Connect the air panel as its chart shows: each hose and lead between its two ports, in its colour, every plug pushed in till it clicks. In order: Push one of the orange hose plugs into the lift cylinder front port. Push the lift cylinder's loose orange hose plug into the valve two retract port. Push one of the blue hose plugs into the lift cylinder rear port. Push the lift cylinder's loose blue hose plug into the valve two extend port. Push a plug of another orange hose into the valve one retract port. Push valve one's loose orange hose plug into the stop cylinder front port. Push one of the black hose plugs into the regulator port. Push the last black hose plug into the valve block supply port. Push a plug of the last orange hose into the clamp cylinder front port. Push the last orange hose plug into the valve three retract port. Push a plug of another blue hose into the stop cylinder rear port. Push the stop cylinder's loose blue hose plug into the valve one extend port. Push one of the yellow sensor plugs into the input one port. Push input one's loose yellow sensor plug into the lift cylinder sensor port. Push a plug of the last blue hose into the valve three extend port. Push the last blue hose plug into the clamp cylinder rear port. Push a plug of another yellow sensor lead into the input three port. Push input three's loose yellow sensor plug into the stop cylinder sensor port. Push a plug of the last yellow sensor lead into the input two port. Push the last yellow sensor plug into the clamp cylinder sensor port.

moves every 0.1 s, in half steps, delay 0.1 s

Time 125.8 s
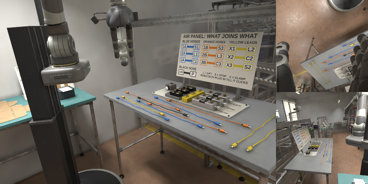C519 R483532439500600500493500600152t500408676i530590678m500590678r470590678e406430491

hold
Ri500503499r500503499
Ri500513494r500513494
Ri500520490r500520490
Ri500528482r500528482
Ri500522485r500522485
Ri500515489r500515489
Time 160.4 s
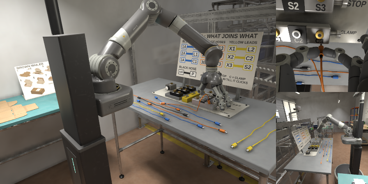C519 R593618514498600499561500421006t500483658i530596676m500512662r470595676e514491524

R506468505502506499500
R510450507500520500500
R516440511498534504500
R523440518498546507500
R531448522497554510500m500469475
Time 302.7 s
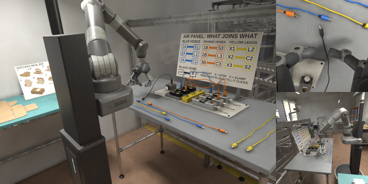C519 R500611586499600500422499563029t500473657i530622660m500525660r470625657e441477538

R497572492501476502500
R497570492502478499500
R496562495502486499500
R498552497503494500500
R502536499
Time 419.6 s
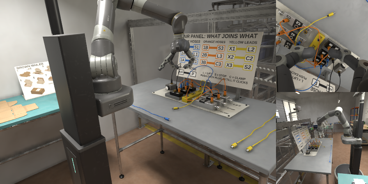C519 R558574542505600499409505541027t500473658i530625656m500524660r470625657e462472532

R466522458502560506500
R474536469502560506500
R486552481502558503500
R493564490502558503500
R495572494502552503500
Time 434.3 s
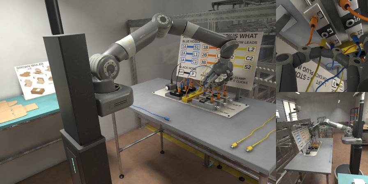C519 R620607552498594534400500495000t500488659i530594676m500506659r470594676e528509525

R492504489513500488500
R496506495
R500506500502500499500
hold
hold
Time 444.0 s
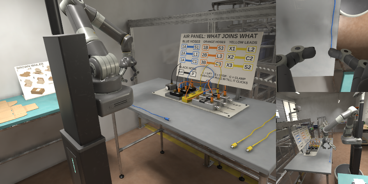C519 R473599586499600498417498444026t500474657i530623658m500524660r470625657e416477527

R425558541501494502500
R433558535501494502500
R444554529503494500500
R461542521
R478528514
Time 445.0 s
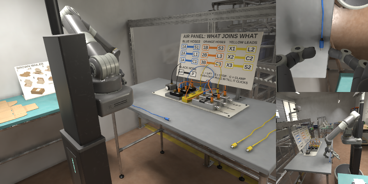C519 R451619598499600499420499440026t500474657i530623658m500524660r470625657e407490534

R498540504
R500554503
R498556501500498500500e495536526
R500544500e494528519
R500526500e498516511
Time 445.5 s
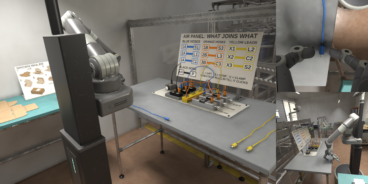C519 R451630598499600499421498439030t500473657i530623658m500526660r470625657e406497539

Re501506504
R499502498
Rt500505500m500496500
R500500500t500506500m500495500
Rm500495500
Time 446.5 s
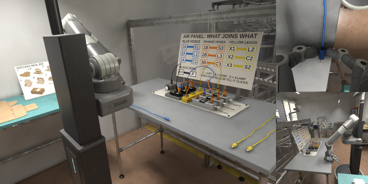C519 R451634598499600499421499438016t500478658i530623658m500517660r470625657e406499541

Rt500504500m500495500
Rt500504500m500498500
Rt500502498i500501499m500494497r500499501
Rt500509494i500498502m500484489r500495504
Rt500515490i500494505m500474482r500493506
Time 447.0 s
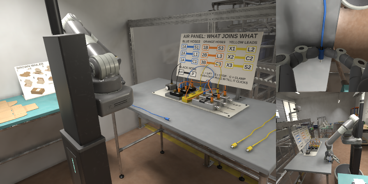C519 R451633598499600499421499438009t500481658i530623658m500514661r470625657e406499541

Rt500517489i500491507m500473480r500493506
Rt500518490i500491507m500473482r500492506
Ri500494505r500492506
Ri500497502r500492506
Rr500492505
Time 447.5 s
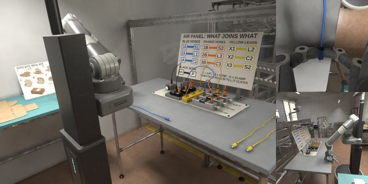C519 R451634598499600499421499438005t500483657i530610669m500511659r470614666e406499541

Ri500498501r500492505
R500496500i500497502
R502484499500502500500i500497502r500494503
R504466499499504498500i500496502r500495503
R512440496498514497500i500498501r500495502
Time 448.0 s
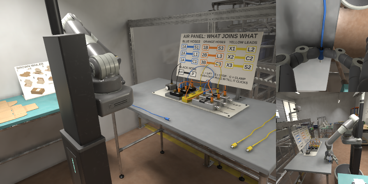C519 R451632598499600499421499439005t500483657i530607671m500512659r470604672e406498540

R524422492496524498500r500496502
R540420487493534498500t500517489i500497501m500472480
R555432484489542496500r500496501
R570456477489546496500
R585480474489546496500i500495502r500497501
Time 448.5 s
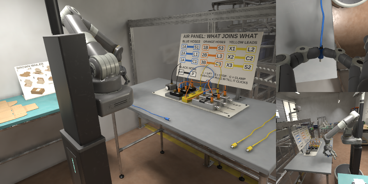C519 R459613596501600494408499461005t500483658i530601673m500511660r470597675e409489535

R593494471488546497500
R597502470489546498500i500495502m500472479
R596504468490546500500
R598504467490544500500e555524547
R599504469490544500500
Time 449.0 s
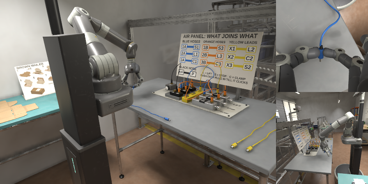C519 R484611587498599485400499505005t500483658i530596676m500512660r470594676e420492544

R597502470490544500500
R599502469490546503500
R598504467490546503500
R599504469491544504500
R597504470494544505500
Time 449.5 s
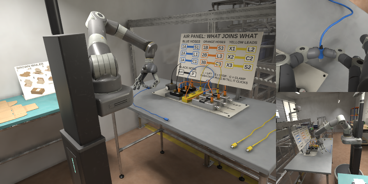C519 R511612578488597478412500547005t500483658i530595676m500512660r470594676e441498555

R596504468494544505500
R590508470494540505500
R569522479495530504500
R547536490498520504500
R527544500
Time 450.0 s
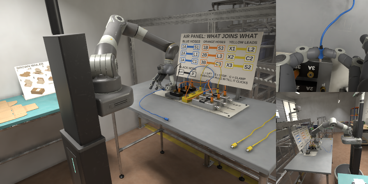C519 R535615571475594478436500577005t500483658i530595676m500512660r470594676e468506559

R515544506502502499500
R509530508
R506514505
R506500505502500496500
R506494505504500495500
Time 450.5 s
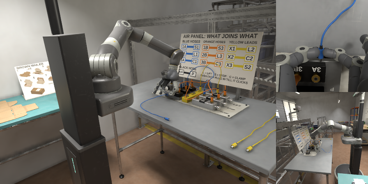C519 R540624572473594480439500579005t500483658i530595676m500512660r470594676e475513561

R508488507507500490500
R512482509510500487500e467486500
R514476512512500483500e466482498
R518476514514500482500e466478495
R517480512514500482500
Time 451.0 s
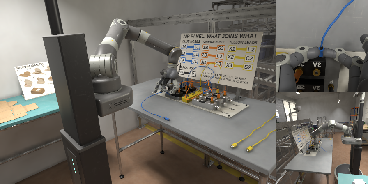C519 R542621573482597486439500579006t500483658i530595676m500512661r470594676e469509561

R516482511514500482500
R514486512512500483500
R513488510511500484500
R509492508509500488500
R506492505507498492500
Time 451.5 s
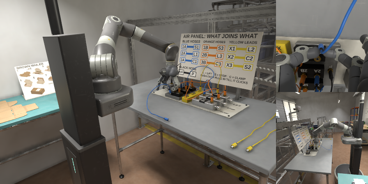C519 R546617576497600498439500580006t500483658i530595676m500512661r470594676e461505560

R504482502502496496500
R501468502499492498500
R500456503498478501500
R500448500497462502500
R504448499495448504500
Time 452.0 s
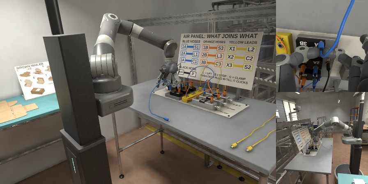C519 R547610577500600500432500574005t500483658i530595676m500512661r470594676e458501558

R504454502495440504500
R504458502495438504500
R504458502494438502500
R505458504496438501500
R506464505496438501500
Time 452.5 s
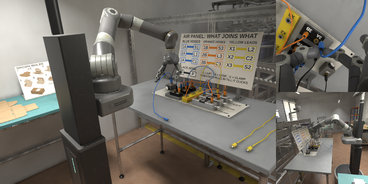C519 R548597577499600495404500526005t500483658i530595676m500511660r470594676e460494554

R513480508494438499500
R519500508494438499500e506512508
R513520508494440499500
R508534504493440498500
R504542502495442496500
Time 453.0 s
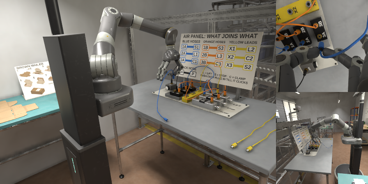C519 R551594579503599490406500467005t500483658i530595676m500511660r470594676e460494554

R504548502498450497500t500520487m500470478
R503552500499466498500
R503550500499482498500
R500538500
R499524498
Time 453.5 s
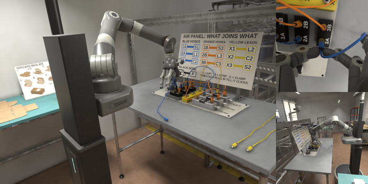C519 R552607580509599490426500433005t500483659i530595676m500511661r470594676e460500557

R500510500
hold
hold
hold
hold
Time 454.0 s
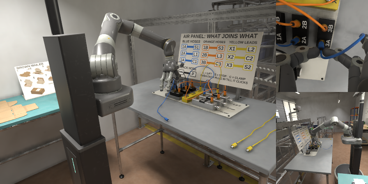C519 R552610580509599490426500433005t500483659i530595676m500511661r470594676e460501558

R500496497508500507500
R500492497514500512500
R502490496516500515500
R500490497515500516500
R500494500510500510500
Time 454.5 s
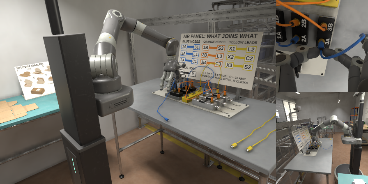C519 R552609579502600498426500433005t500483659i530595676m500511661r470594676e466497555

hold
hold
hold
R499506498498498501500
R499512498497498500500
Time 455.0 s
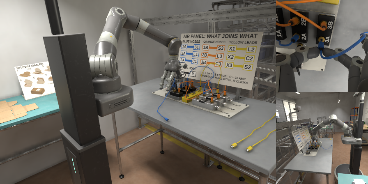C519 R552608579498600502426500433005t500483659i530595676m500511661r470594676e469495553

R498514501
R498512501
R500512500
R502512499
hold
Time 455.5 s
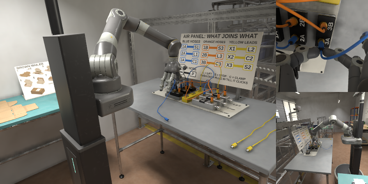C519 R552611579498600501426499432005t500483659i530595676m500511661r470594676e469497554

hold
hold
hold
R500512500
R500520500
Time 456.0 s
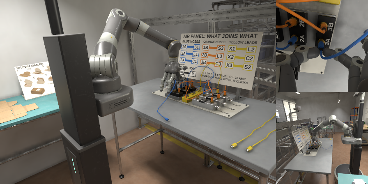C519 R552612579498600501427499432005t500483659i530595676m500511661r470594676e469497554

R500520500
R499522498
R499526498498500501500
R500524500
hold
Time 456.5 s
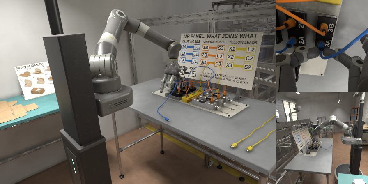C519 R552614579498600501427499432006t500483658i530595676m500512661r470594676e470498555

hold
R497512500
R497504500
R499502498
hold
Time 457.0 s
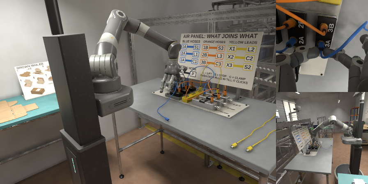C519 R552614579498600501427499432005t500483659i530595676m500512661r470594676e470498555

hold
hold
hold
hold
R498500501t500520487i500501500m500470478r500502499
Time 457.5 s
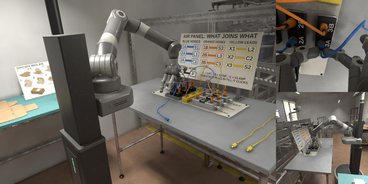C519 R552614579498600501427499432005t500483659i530595676m500512661r470594676e470498555

R498498501t500512492i500511495m500482487r500512494
R498496501t500501497i500517491m500499496r500520489
Rt500495499i500524484m500508499r500519489
Rt500494499i500520486m500510499r500516489
Rt500494500i500513489r500513490
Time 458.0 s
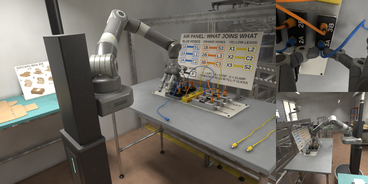C519 R552614579498600501427499432007t500482658i530611668m500512659r470611667e470498555

R502498499t500497500i500506495m500504500
hold
Rm500499500
Rt500501500
R497494502t500497500m500503500
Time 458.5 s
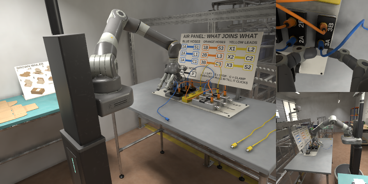C519 R552613579498600501427499432020t500477657i530625657m500520660r470624657e470498555

R492480506m500504500
R484460505
R474440499
R463424487
R454418472
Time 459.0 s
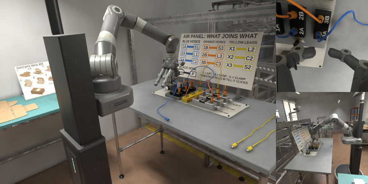C519 R547603580498600501427499432026t500474657i530624657m500524660r470624657e465492552

R454416465e448442454
R460414463
R471420457498502501500
R482430446
R489450431498502501500
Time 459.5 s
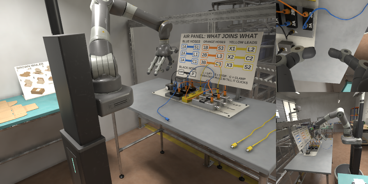C519 R537580569499600502426500433027t500474657i530624657m500524660r470624657e452476538

R488474414498504501500
R489490401
R490498396497502500500
R489500391496502501500
R487500392496504501500e484480462
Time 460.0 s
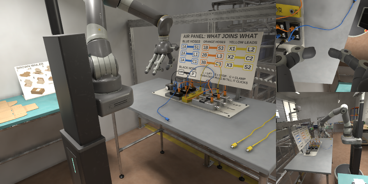C519 R533574544499600501424500434027t500474657i530624657m500524660r470624657e447465523

R488504397e486484468
R489512401497502500500e491488474
R491530412
R492552426497504500500
R494574442
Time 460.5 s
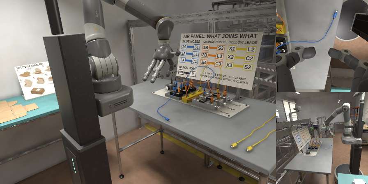C519 R530579517498600500423499436027t500474657i530624657m500524660r470624657e445460514

R495590454497504500500e550514533
R496596458e552534566
R496594461499502498500e556544578
R497592462499502498500e565544564
R497588462499504498500e574538542
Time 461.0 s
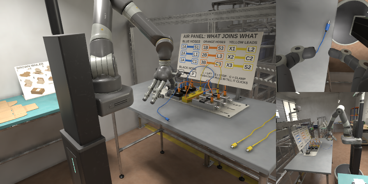C519 R528604505498600499421498438027t500474657i530624657m500524660r470624657e459466526

R498572467e568528521
R498548477e550518510
R498528487
hold
hold
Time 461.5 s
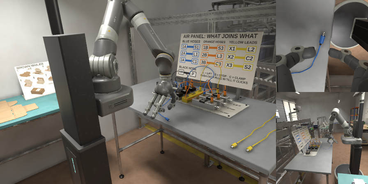C519 R528619498498600499420498440027t500474657i530624657m500524660r470624657e475474532

hold
hold
R500510500500510500500t500498500m500501500
R500522500500520500500
R500538503500526500500
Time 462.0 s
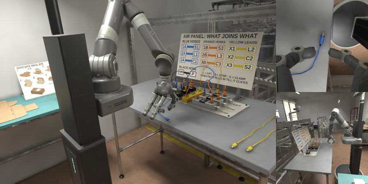C519 R528621498499600499417498444028t500474657i530624657m500525660r470624657e476474533

R500548503500526500500m500501500
R500546500500518500500
R500538500
R500526500502502499500
R500514500
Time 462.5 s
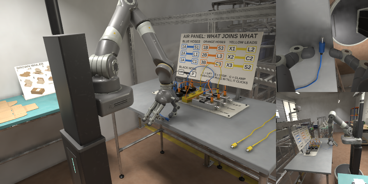C519 R528632499498600499409498458030t500472657i530624657m500526660r470624657e486482537

R500506500
R500502500
hold
Rt500505500m500495500
hold
Rm500495500
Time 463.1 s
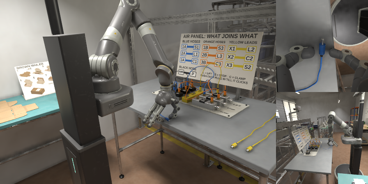C519 R528634499499600500409499458029t500473657i530624657m500525660r470624657e488483537

Rt500503501m500495500
Rt500502501m500495500
Rt500503500m500495500
Rt500503500m500495500
Rt500504500m500495500
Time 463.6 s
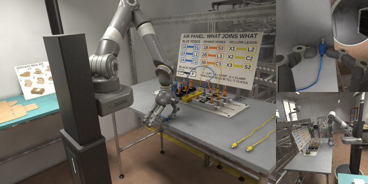C519 R528634499499600500409499458016t500478658i530624657m500517660r470624657e488483537

Rt500504500m500495500
Rt500504500m500499500
Rt500502498m500495497
Rt500509494i500494505m500484490r500497503
Rt500515490i500493506m500474482r500493506
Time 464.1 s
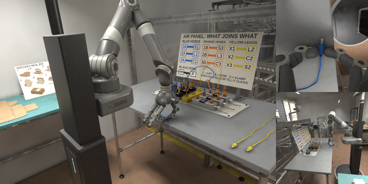C519 R528633499499600500409499458009t500481658i530624657m500514660r470624657e488483537

Rt500517490i500493506m500473481r500491507
Rt500518490i500492506m500473482r500492506
Ri500492506r500492506
Ri500492506r500492505
Ri500492505m500473481r500492505
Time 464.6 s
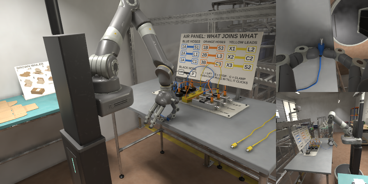C519 R528634499499600499409499458005t500483657i530614666m500511659r470614665e488483537

Ri500492505r500492505
R500490500i500493504r500492505
R500474500500498500500i500493504r500492505
R503450500501490502500
R508424501504480502500e447454469
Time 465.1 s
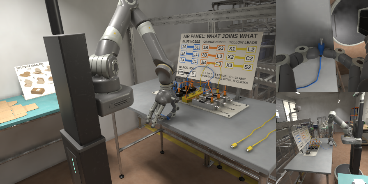C519 R528631499499600500410499457005t500483657i530603673m500511659r470602673e486481536

R515408504505470504500i500497501
R520402503506460505500
R524400502506454505500
R523400500506454505500i500497501
R524402502506454508500
